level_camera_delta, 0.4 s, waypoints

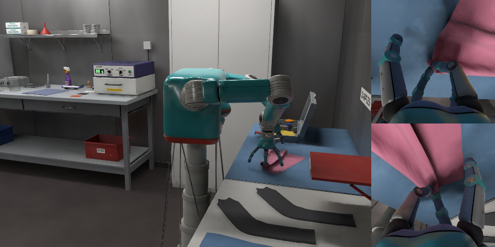R 375 591 1543, -1 100 0, -32 0 -95, 0, tips 0 -6 125, 75 0 122, 0 4 127, -75 0 122. L 472 590 1810, 0 100 1, 51 0 -86, 0, tips 0 7 121, 75 0 122, 0 -6 119, -81 0 120. Base. Camera 628, 0 25 97, 100 1 0

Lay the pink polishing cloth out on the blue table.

R486515504500500500522t500480499i518500489m500518496r484500491 L486516505500500500501t500491495i500500500m500511493r496500497 B500500500
